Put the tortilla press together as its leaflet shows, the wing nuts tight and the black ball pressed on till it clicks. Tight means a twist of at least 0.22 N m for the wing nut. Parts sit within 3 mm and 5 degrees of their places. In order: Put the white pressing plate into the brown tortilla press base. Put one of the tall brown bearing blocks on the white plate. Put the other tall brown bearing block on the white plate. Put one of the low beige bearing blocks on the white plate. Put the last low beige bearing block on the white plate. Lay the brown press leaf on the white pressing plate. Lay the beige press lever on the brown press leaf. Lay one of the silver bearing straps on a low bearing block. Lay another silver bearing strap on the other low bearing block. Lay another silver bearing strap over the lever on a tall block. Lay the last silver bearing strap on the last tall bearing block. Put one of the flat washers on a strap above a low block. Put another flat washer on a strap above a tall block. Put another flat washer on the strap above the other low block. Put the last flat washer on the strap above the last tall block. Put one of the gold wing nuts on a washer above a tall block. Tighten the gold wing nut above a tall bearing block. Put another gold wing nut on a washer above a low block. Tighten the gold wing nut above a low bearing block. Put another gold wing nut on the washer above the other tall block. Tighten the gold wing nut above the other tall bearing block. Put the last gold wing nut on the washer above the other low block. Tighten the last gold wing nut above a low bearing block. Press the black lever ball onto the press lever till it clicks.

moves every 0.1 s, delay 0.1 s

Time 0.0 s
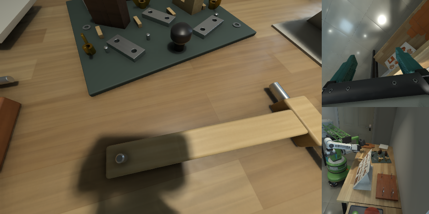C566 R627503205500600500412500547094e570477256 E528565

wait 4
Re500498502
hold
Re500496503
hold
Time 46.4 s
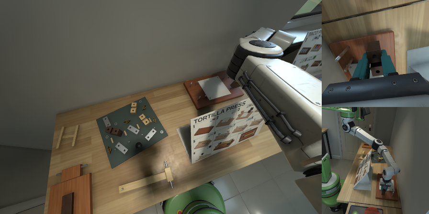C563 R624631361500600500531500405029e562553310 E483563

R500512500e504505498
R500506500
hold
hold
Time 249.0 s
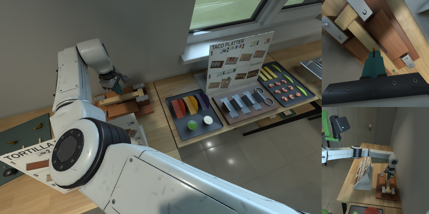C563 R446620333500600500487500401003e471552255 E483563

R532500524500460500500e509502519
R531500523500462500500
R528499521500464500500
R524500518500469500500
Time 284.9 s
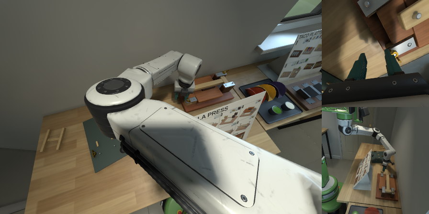C563 R529636335500600500600500494044e480547273 E483563

R509493504
R505489500
R509491494e499491502
R516497488500500500484e501496503
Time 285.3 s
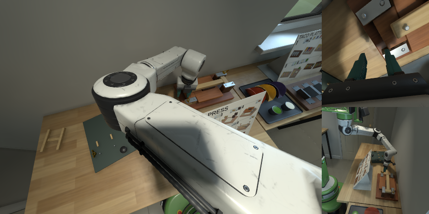C563 R532633336500600500600500494044e482547277 E483563

R519499486
R518499487
R511499491
R504500496
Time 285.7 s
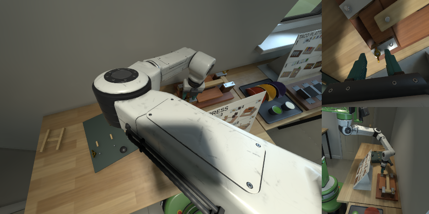C563 R539632331500600500600500494043e483545278 E483563

hold
R501500500
hold
hold
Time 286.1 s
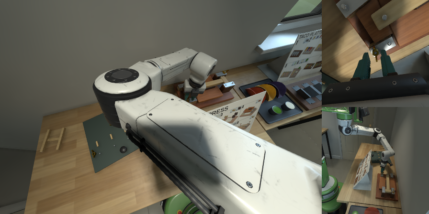C563 R540632331500600500600500494028e483546278 E483563

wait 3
R500500500500478500500
R500500500500456500500e500507497
R500500500500447500500
R500499500500446500500
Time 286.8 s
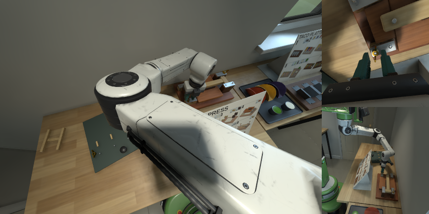C563 R540633331500600500597500524028e483547277 E483563

R500500500500446500500
R500500500500446500500e500510495
R500500500500446500500
R500499500500446500500
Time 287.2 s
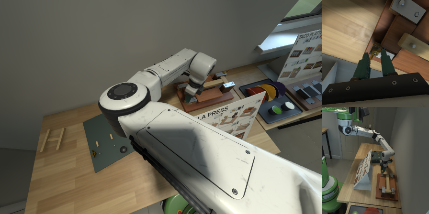C563 R540633331500600500552500586028e483553275 E483563

R500500499500446500500e501513495
R500500499500446501500
R500499500500447500500
R500499500500447500500
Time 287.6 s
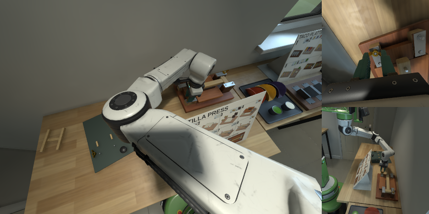C563 R540632330500600500476500597028e483558272 E483563

R500500500500446500500e504515494
R501500500500446500500
R500500500500446500500
R500500499500450500500e505515495
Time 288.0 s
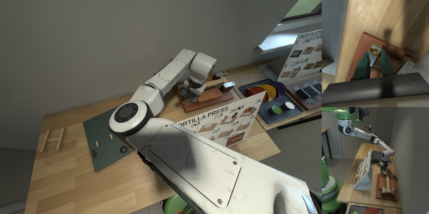C563 R540633331500600500414500552028e484565269 E483563

R500500500500468500500
R500500500500488500500
hold
hold
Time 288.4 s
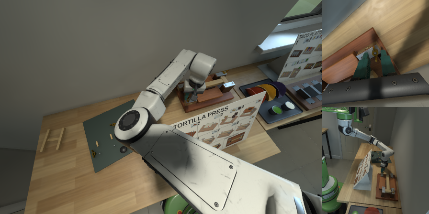C563 R540632331500600500400500506028e486569268 E483563

R500504500500500500484
R500508500500500500472
R501507500
hold
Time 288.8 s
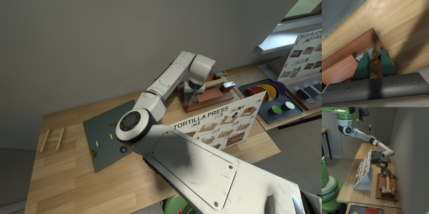C563 R539635331500600500400500506028e486570267 E483563

hold
hold
hold
R500500500500503500500
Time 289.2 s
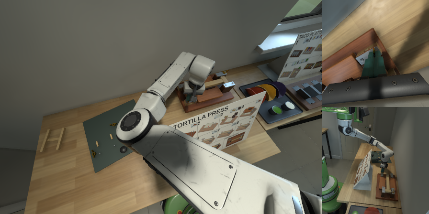C563 R540635331500600500400500506003e486570267 E483563

R500500500500520500500
R500500500500537500500
R500500500500538500500e496485506
R500500500500532500500
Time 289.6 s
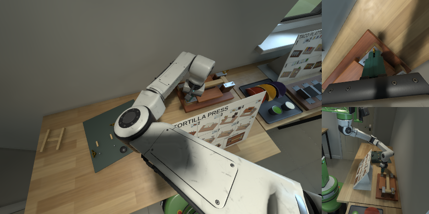C563 R540635331500600500408500540003e486568268 E483563

R500500500500528500500
R500500500500528500500
R500500500500528500500
R500500500500527500500
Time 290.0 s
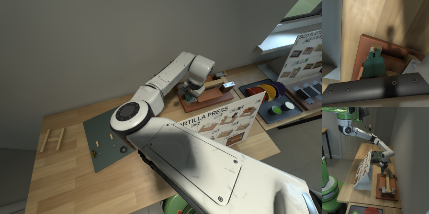C563 R540635331501600500431501573003e485564270 E483563

R500500500500521500500
R500500500500515500500
R500500500500498500500
hold
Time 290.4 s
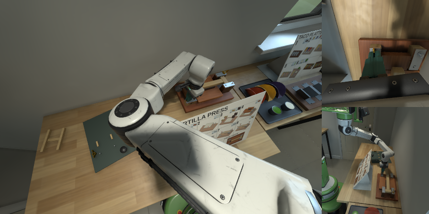C563 R540635331500600500451501587003e484562271 E483563

hold
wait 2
R500500500500499500513
hold
hold
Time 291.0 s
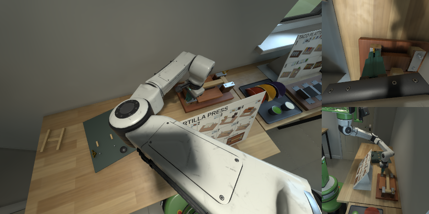C563 R540635331500600500447501585003e484562271 E483563

hold
hold
hold
R500490500
R498481499
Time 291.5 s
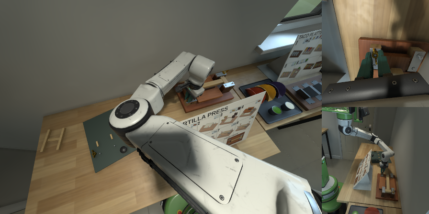C563 R540636331500600500446501584016e484563271 E483563

R488477496
R476480492
R461489488e479488474
R453499485e478492466
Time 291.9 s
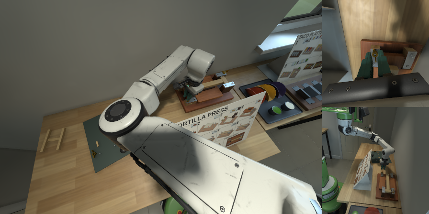C563 R535627329500600500446500584016e480558268 E483563

R449505484e480495463
R449506484e483496464
R449506484e485495465
R448505484
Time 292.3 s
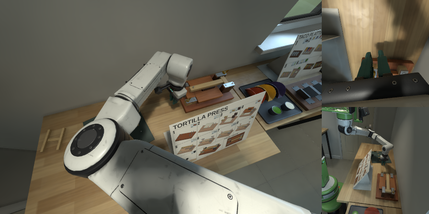C563 R514628323501600500446501584016e472556253 E483563

R448505484500501500500
R448505484500502500500
R449505484500503500500
R449505484500504501500e494494477
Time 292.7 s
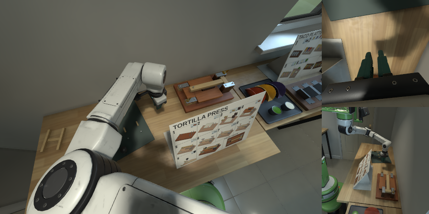C563 R492631316501600500448501585016e467555239 E483563

R449505485500505501500e495494480
R448505484500505500500e497497482
R449505484500506500500e498498484
R449505484500507501500e499499487
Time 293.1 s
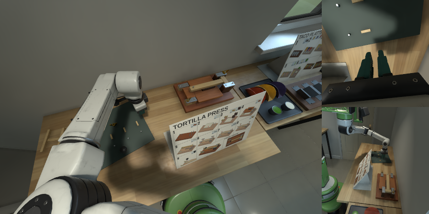C563 R470633309501600499453501588016e465553230 E483563

R449505485500507501500e499499490
R449505485501507500500e499499493
R450505485501507500500e500500496
R454505485500507501500e501502499
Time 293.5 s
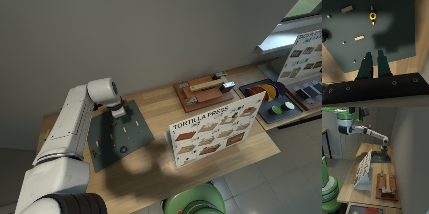C563 R449635303501600500463501593016e465552226 E483563

R463506488500506501500e501502503
R472508492500504500500
R485510496
R495511498500501501500
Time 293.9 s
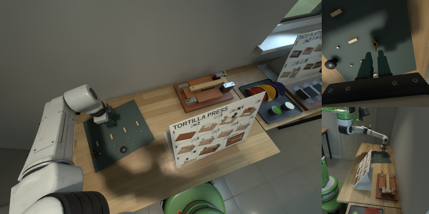C563 R432638298501600500471500596016e465554227 E483563

R499506500
R500502500
hold
hold
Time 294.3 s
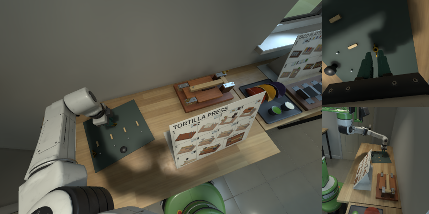C563 R431641297500600500471500596016e466555228 E483563

hold
R500505500
R500512500
R501517501
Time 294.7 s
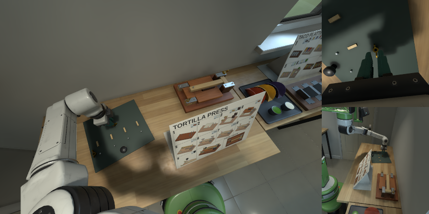C563 R431643297500600500471500596016e466556228 E483563

R501517501
R500514500
R500510500
R500505500
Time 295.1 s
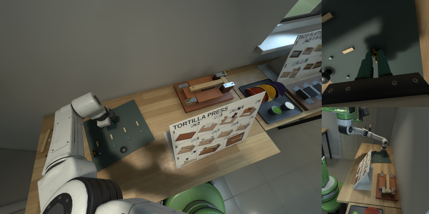C563 R431649298500600500471500596016e468560230 E483563

hold
hold
R501499500500499500484
hold
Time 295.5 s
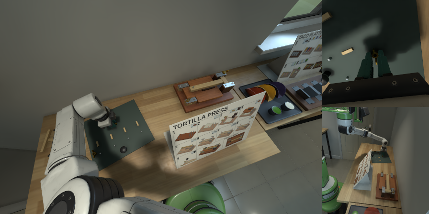C563 R431650298500600500471500596016e468561231 E483563

hold
hold
hold
hold
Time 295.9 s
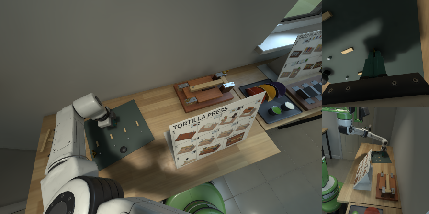C563 R431650298500600500471500596003e468561231 E483563

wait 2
R500490500
R501480500
R506468502500498500500e492481490
R516464505500495499500e491477490
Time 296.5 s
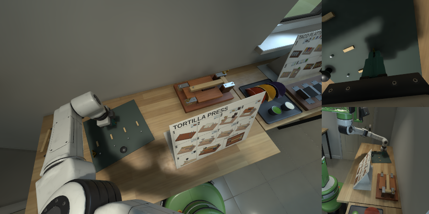C563 R431646298500600500471500596003e467559229 E483563

R531472511500490499500
R545485515500486499500
R552493518500484500500
R552494519500483500500
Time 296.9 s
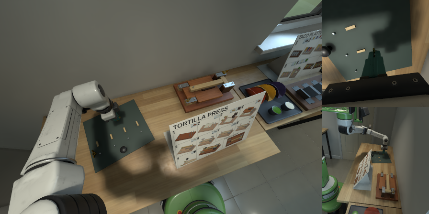C563 R443635302500600500458500591003e465552226 E483563

R553494519500483499500e501500511
R553494518500483499500e501499515
R553494518500483500500
R552494518500483500500
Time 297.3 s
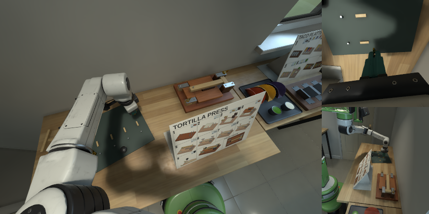C563 R465633310500600500437500578003e465553230 E483563

R552494519500483500500
R552494518500483499500e506505526
R553494518500484499500e507504529
R552494518500484500500
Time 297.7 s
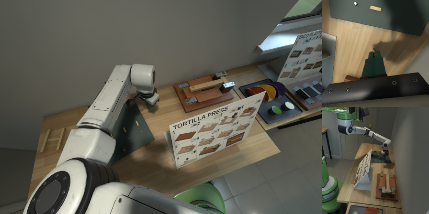C563 R487630318500600501420500560003e467555239 E483563

R552494519500483500500
R552494519500483500500
R553494518500483500500e517507535
R553494518500483500500e519505537
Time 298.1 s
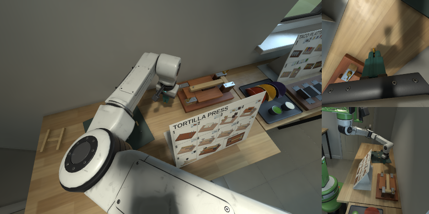C563 R509628325500600500408500539003e472558252 E483563

R553494518500483499500e521505537
R552495518500483499500
R552494518500483500500
R552494518500483500500
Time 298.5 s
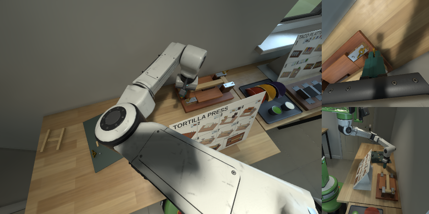C563 R532625333500600500401500515003e481560268 E483563

R552494519500483500500
R552494519501484500500e534502535
R552495518501484500500e536500534
R552494518501483500500e538499532
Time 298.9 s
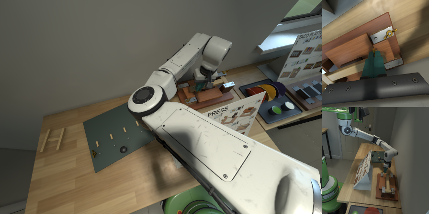C563 R554623341500600500400500491003e495563283 E483563

R553494518500483499500e540499530
R553494518500483499500
R552494518500483500500
R552494518501484500500
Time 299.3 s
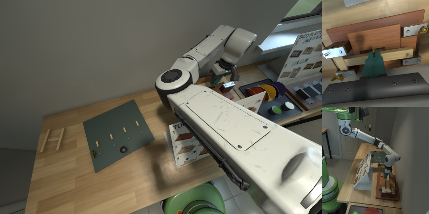C563 R576621349500600500406500466003e512562296 E483563

R550494518501484500500e545492521
R547495517501485500500
R539497514501487500500
R530500510501490500500
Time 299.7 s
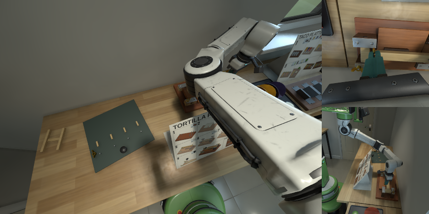C563 R597619356500600500416500445003e532560305 E483563

R517505506
R507509503
R500507501
R499503500
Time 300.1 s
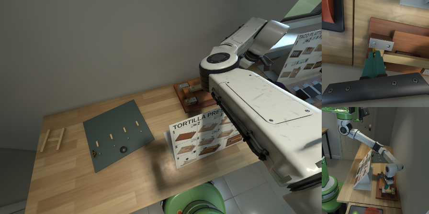C563 R605621359500600500421500438003e541560307 E483563

R500500499500499500500
hold
hold
hold
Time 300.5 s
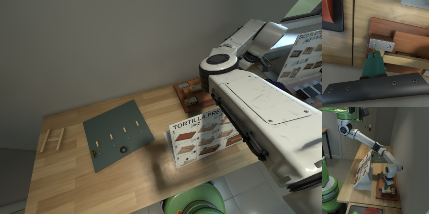C563 R605621359500600500422500437003e541560307 E483563

R503501496
R506501492
R507501491499500500500
R505501493
R503501496
